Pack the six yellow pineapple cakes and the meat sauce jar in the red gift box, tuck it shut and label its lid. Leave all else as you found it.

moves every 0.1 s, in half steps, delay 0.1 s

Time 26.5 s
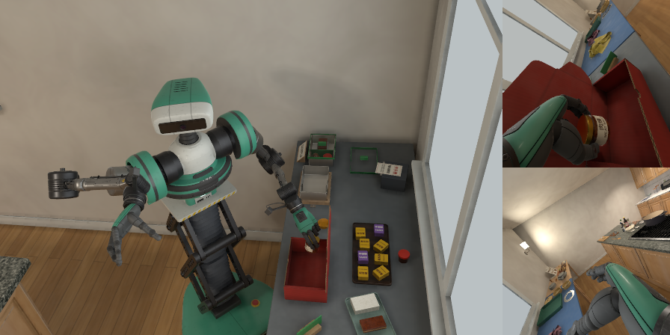C540 R398751470556531424420496440096t515488623i521606624m504606625r487607622l472604602e316761553 L523875570541591493471520594049t515486624i524421625m506421625r490458556l478458551e485860676

L508542493505486490500
L504524501503494495500
hold
L500500500
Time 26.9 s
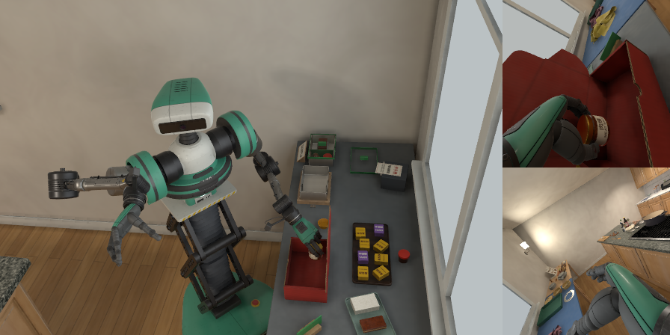C540 R398751470556531424420496440096t515488623i521606624m504606625r487607622l472604602e316761553 L525882569546589500464519591049t515486624i524421625m506421625r490458556l478458551e483862673

hold
hold
L503516501
L504540501
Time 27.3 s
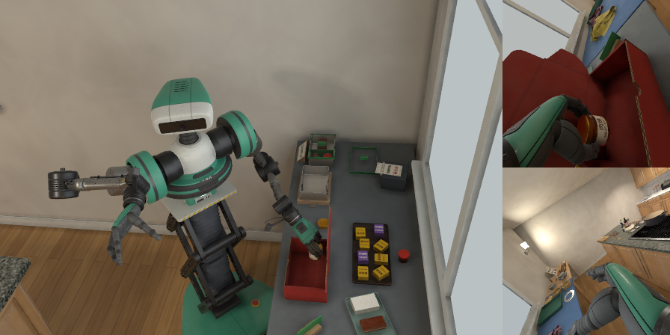C540 R398750470556531424420496440096t515488623i521606624m504606625r487607622l472604602e316761553 L525882569546589500464519591049t515486624i524421625m506421625r490458556l478458551e482862674

L504554501
L504550501
L503540501
L501534502t501485498i499507499m500507498r500499500
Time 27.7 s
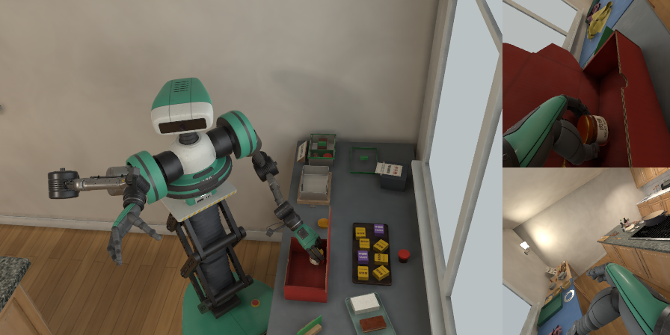C540 R398750470556531424420496440096t515488623i521606624m504606625r487607622l472604602e316761553 L526892569546589500464519591049t515486624i524421625m506421625r490458556l478458551e480863675

L498520501t501494500i500503500m500503500
Lt500501500i500499500m500499500r500501500
Li500499500m500499500r500501500
Lt501502500i500499500m500499500
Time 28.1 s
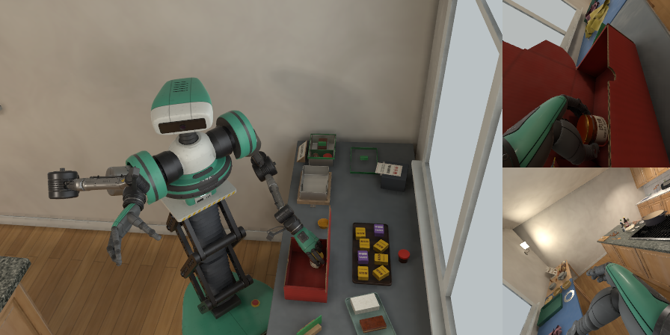C540 R398750470556531424420496440096t515488623i521606624m504606625r487607622l472604602e316761553 L526895569547589500464519591052t515487624i524420625m506420626r490458556l478458551e480863675

Lt500502500i500498500m500499500
Lt500505500i500496500m500496500
Lt500505500i499495500m500494500r500502503l500501501
Lm500496500r500501506l501502505
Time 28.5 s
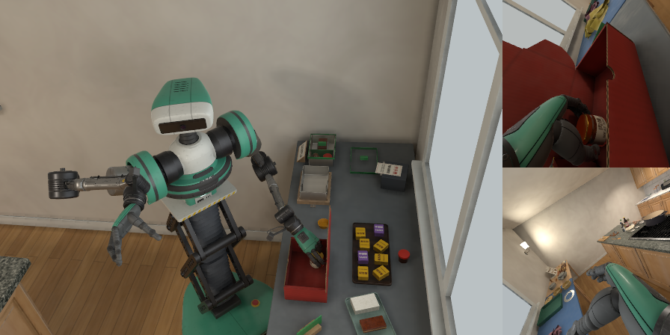C540 R398751470556531424420496440096t515488623i521606624m504606625r487607622l472604602e316761553 L526896569546589500464519591056t515489624i524417625m506418626r490458556l478458551e479863675

Lr500501505l501502506
L500500500
Lr500500502l500500503
Lr500500502l500500502
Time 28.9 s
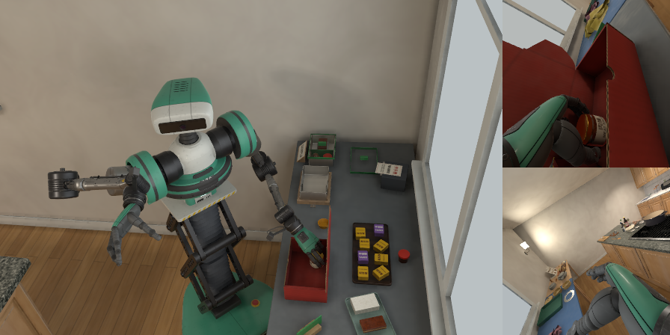C540 R398750470556531424420496440096t515488623i521606624m504606625r487607622l472604602e316761553 L526896569546589500464519591064t515493624i523414625m506414626r490460562l479460557e479863675

Lr500500502
Lr500500502
Lr500500502l500501501
L500490500
L500468500
L501444502t500495500i500504500m500505500
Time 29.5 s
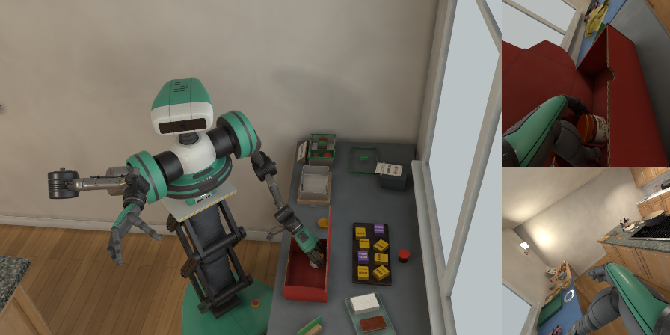C540 R398750470556531424420496440096t515488623i521606624m504606625r487607622l472604602e316761553 L526893569546589500464519591064t515493624i523414625m506414626r490460566l478461559e480863675

L496428508497504503500t500494500i500505500
L493426523492508509500m500505500
L490436554483516514500t500499500i501500500m500501500
L494454584478520518500t500494500i500503500m500503499
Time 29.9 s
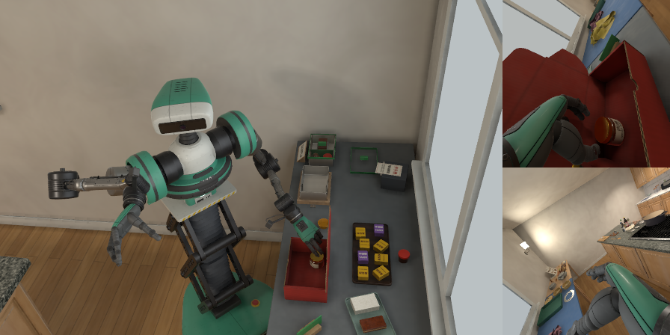C540 R398751469556531424420496440096t515488623i521606624m504606625r487607622l472604602e316761553 L525880573542591492468523592054t515488624i524418625m506419626r490460566l478461559e483859682

L503478608480520517500t500498500i500503500
L513498618482516514500t500494500i500504500m500504500
L521510617485512513500t500501500i500501500m501500500
L529512615489508512500t500501500e479380597
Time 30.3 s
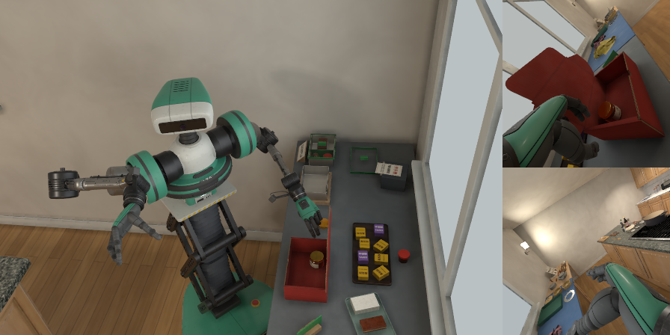C540 R398750470556531424420496440096t515488623i521606624m504606625r487607622l472604602e316761553 L525877592531592477476531592046t515483624i524422625m506422625r490460566l478461559e482845704

L538510612493500511500m500499500e475396571
L553498600499490509500e468434544
L571480576504480507500e461500510
L586464544513474506500e473564475
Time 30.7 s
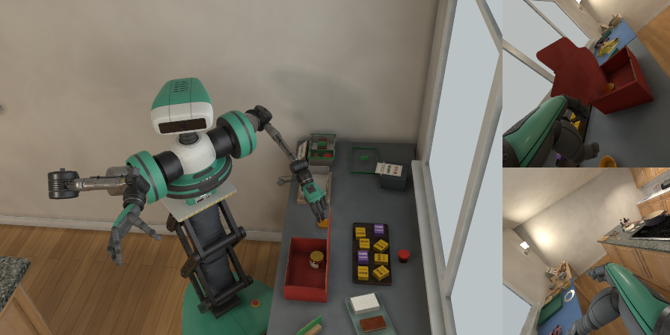C540 R398750470556531424420496440096t515488623i521606624m504606625r487607622l472604602e316761553 L536877614525593475471532590049t515485624i524421625m506421625r490460566l478461559e476825720

L595462507516470505500e516590444
L603466479518470505500e570568435
L607472461518474503500
L612480455517476501500
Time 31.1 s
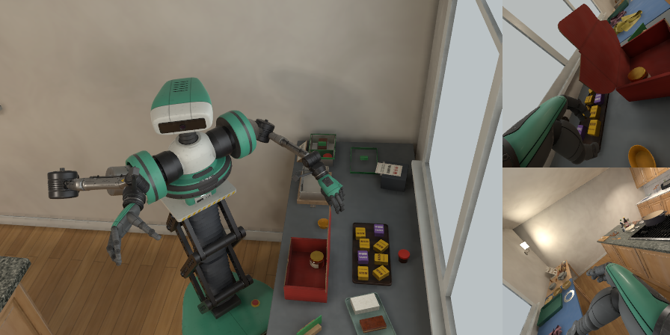C540 R398750470556531424420496440096t515488623i521606624m504606625r487607622l472604602e316761553 L553871614525596488455522586049t515485624i524421625m506421625r490460566l478461559e480836712

L610488452516478499500
L605494449515482499500
L600500445515484499500
L595508442515484501500
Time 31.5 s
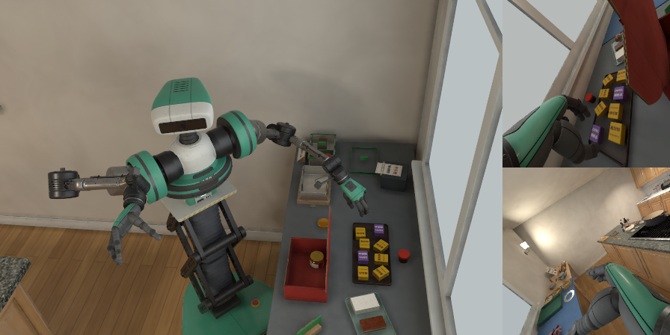C540 R398750470556531424420496440096t515488623i521606624m504606625r487607622l472604602e316761553 L577869603525597504442511581049t515485624i524421625m506421625r490460566l478461559e509832694

L585516439513486500500e567492403
L573526434513488500500e540528388
L549548425511490501500e518546381
L529566421511492501500
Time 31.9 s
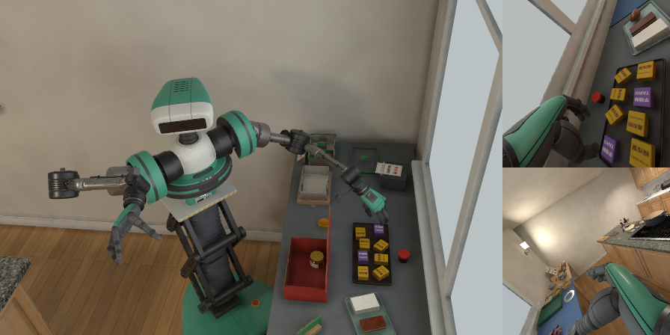C540 R398751470556531424420496440096t515488623i521606624m504606625r487607622l472604602e317761553 L592874591522596515435503576049t515485624i524421625m506421625r490460566l478461559e519834673

L511570436509496501500
L500562460
L497540484
L497520497
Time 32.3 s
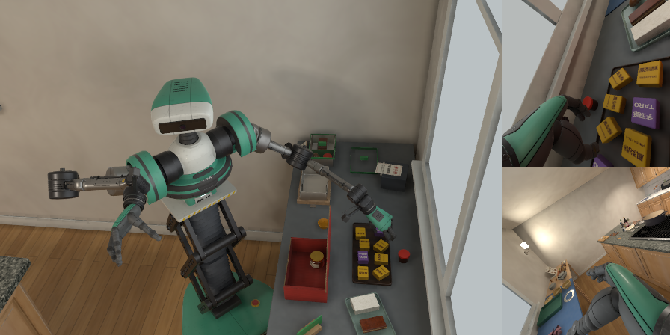C540 R398751469556531424420496440096t515488623i521606624m504606625r487607622l472604602e316761553 L593886582521596520433499574049t515485624i524421625m506421625r490460566l478461559e518839660

hold
hold
hold
hold
L500518500500502500500
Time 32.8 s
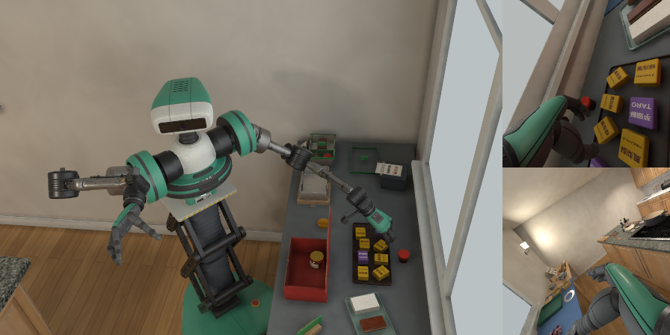C540 R398750470556531424420496440096t515488623i521606624m504606625r487607622l472604602e316761553 L593886582522596519433500574049t515485624i524421625m506421625r490460566l478461559e518839660

L499536503500504500500
L499548503500504500500
L500544500t500497500i500503500m500502500
L500540500t500491500i500508500m500508500
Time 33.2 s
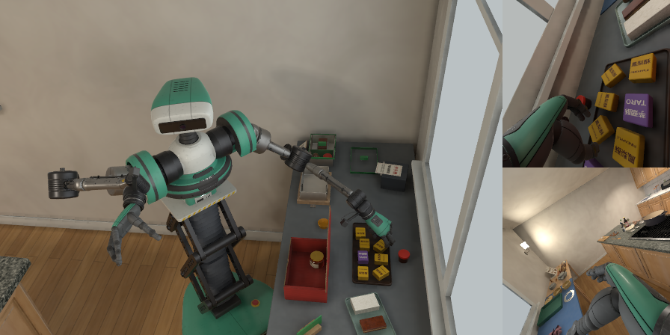C540 R398750470556531424420496440096t515488623i521606624m504606625r487607622l472604602e316761553 L593893582522596519435500576048t515485624i524421625m506421625r490460566l478461559e516841659

L500532500t500488500i500512500m500512500
L500520500t500497500i500501500m500501500
Lt501494499i500502499m500501499r500500498l501500499
Lt501489498i499503499m500502499r500500497l501499497
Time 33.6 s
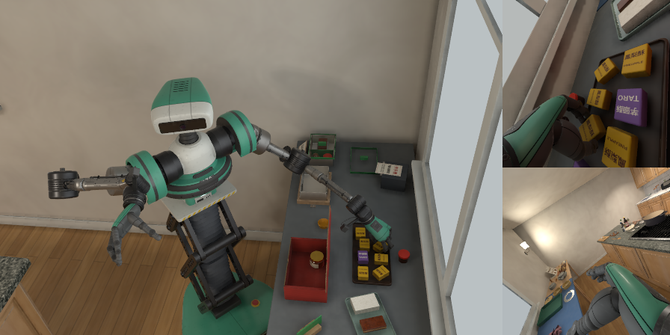C540 R398750470556531424420496440096t515488623i521606624m504606625r487607622l472604602e316761553 L593899582522596519435500576037t515480625i524427626m506427625r490460566l478461559e515842658

Li499505499m500504499
Lt501489498i499507499m500506499r500500497l501500497
Lr500500497l500500498
Ll500500498
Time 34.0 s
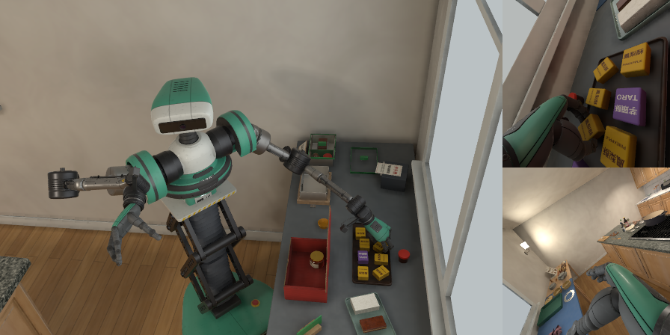C540 R398750470556531424420496440096t515488623i521606624m504606625r487607622l472604602e316761553 L593899582522596519435500576035t515478624i523428625m506428625r490460561l479460555e515842658

L500488500t501489498r500500497l500500498
L500464500l500499498
L502438506500502500500
L504420513498506501500r500499498l500499498
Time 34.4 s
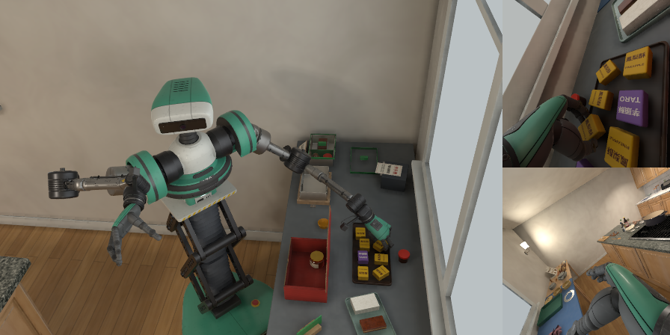C540 R398750470556531424420496440096t515488623i521606624m504606625r487607622l472604602e316761553 L593893583522596519435500576035t515478624i523428625m506428625r490460559l479460553e517841660

L498416534497512505500
L488420561497520509500
L469436579495524512500r499499499l500499499
L444456581493526511500
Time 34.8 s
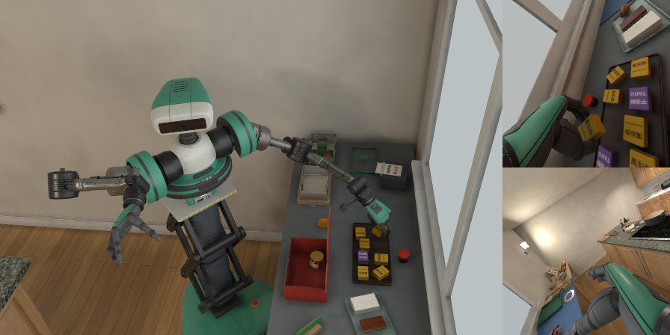C540 R398751469556531424420496440096t515488623i521606624m504606625r487607622l472604602e316761553 L591878593520597514445499583035t515478624i523428625m506428625r490459557l478459551e519833675

L422474571493526511500e465472608
L408486566494526508500r500498499e446500593
L403492563494524506500e428522582
L401496564494524506500
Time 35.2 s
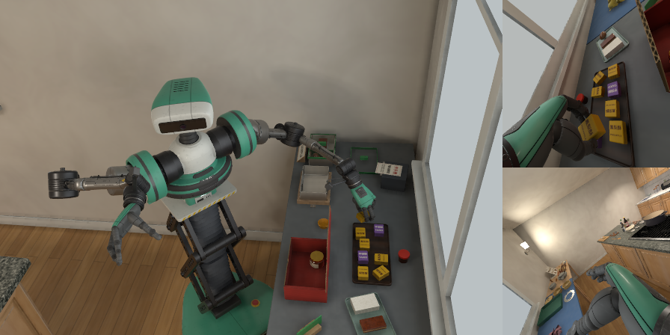C540 R398751470556531424420496440096t515488623i521606624m504606625r487607622l472604602e316761553 L574874606517598506461501592035t515478624i523428625m506428625r490457556l478458551e509831695

L398498562495526504500
L398500560494526502500
L395498551496528499500
L390498538497530497500
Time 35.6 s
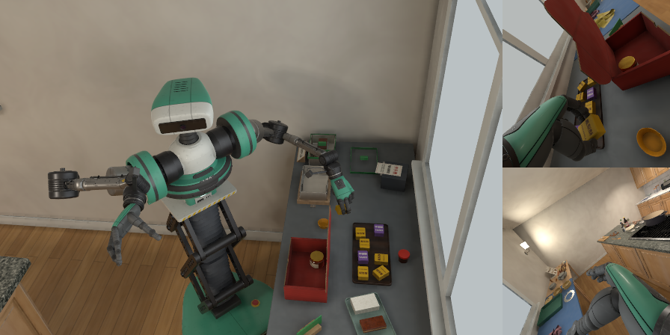C540 R398750470556531424420496440096t515488623i521606624m504606625r487607622l472604602e316761553 L556874616517599499475505597035t515478624i523428625m506428625r490457556l478458551e495835705

L390496510498532494500
L397494474498532492500
L409490441499530492500
L426492415502526493500
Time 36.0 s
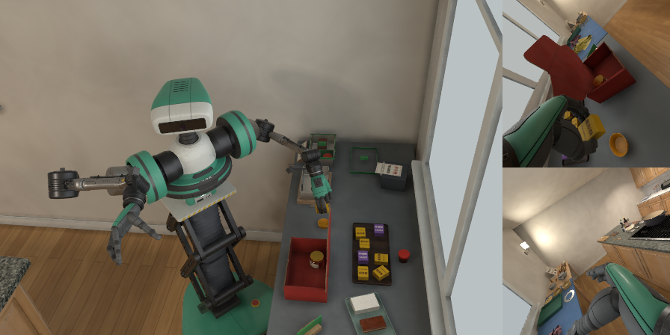C540 R398750470556531424420496440096t515488623i521606624m504606625r487607622l472604602e316761553 L533872614522597493500507600035t515478624i523428625m506428625r490457556l478458551e481836712

L441494401504520492500
L449498395504516494500
L451502394503514495500
L453508393503512495500
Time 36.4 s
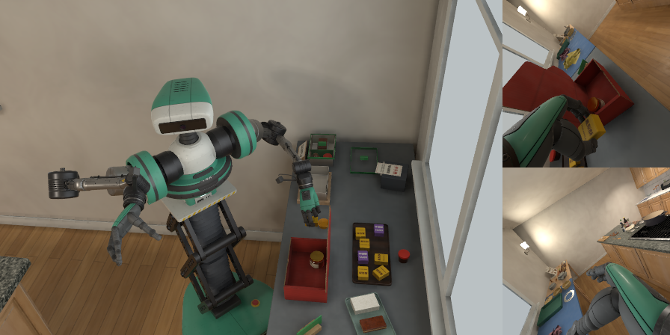C540 R398750470556531423420496440096t515488623i521606624m504606625r487607622l472604602e316761553 L523871596526596493511504599035t515478624i523428625m506428625r490457556l478458551e493836706

L454516395503510497500
L457528400503508497500e541544400
L462536414501506497500
L470542438
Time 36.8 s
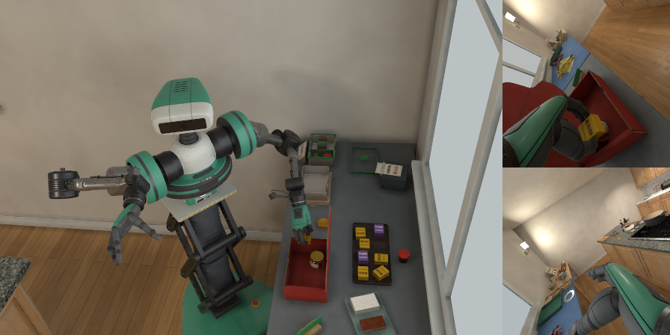C540 R398751470556531424420496440096t515488623i521606624m504606625r487607622l472604602e317761553 L513877574529596495518500598035t515478624i523428625m506428625r490457556l478458551e507843684

L483534466500500500500
L492520488
hold
hold
